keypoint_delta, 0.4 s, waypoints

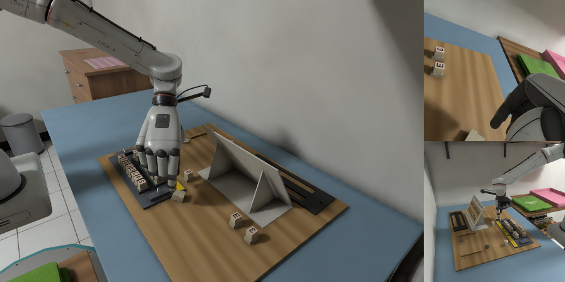R -102 430 552, 0 100 0, 0 0 -100, 26, tips 21 33 177, 22 100 178, 9 62 105, -14 57 94, -30 56 85. Base. Camera 511, 0 49 87, 100 0 0

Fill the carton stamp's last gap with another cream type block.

R489503499524500495522500506t500503499i500496499m500500500r500500499l500500500 B500500500
